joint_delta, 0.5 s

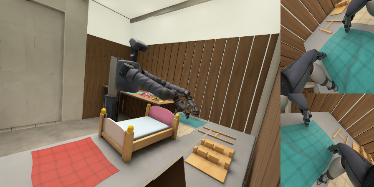R joints 68 7 -88 85 31 -93 98, 561 29 46, 0 -1 -100, 94 -35 0, 96, tips 15 -12 123, 21 105 124, 4 107 125, -12 107 122, -28 104 103. L joints 71 35 -83 63 97 -46 -32, 671 184 45, 0 0 -100, -64 77 -1, 96, tips 15 12 123, 21 -104 125, 4 -107 126, -13 -107 122, -28 -103 103. Torso joints 668. Base. Camera 376 -1168 390, -18 97 -16, 97 20 13

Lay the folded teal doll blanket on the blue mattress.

R505511493475506534486500t500500500i500500500m500500500r500500500l500501500 L497457508437508497471500t500500500i500499499m500500500r500500500l500498499 T501 B500500500
